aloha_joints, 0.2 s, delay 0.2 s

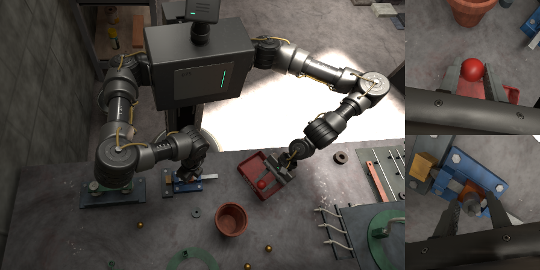R joints 105 13 -108 128 -69 2 164, 387 -101 79, 0 1 -100, -62 78 0, 42. L joints 102 47 -110 122 -39 -3 -85, 501 149 126, 23 -57 -79, -93 -37 0, 33. Torso joints 733. Base. Camera 724 -229 1080, -44 20 -88, 26 96 9
[1.779, 0.828, -1.915, 2.133, -0.679, -0.044, -1.484, 0.30, 1.831, 0.234, -1.893, 2.232, -1.206, 0.037, 2.866, 0.38, 0.733, 0.000, 0.000, 0.000]

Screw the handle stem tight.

[1.778, 0.792, -1.908, 2.168, -0.682, -0.090, -1.430, 0.00, 1.954, 0.262, -1.858, 2.258, -1.206, 0.154, 2.848, 0.38, 0.733, 0.000, 0.000, 0.000]
